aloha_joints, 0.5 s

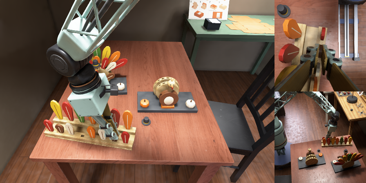R joints 27 45 92 -6 58 165, 696 -369 77, -26 4 -97, 14 99 0, 6. Torso joints 6. Base. Camera 608 4 616, 0 -76 -65, -100 -1 2
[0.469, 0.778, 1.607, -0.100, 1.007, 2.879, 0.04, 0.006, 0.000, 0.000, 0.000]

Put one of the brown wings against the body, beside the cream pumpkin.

[0.492, 0.662, 1.662, -0.065, 0.988, 2.822, 0.00, 0.006, 0.000, 0.000, 0.000]
